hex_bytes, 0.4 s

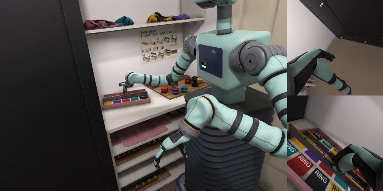R -189 521 1240, -21 98 1, -27 -6 96, 0, tips 13 34 105, 17 47 106, 3 46 106. L 53 428 439, 0 100 0, 97 0 24, 81, tips 13 10 103, 18 -89 104, 3 -90 105. Base. Camera 590, -4 40 92, 100 9 0

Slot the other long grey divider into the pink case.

7E47F488A7FD8187E3FFF800800800800800800800800800800800800800800800000800800800800800800800800800800800800
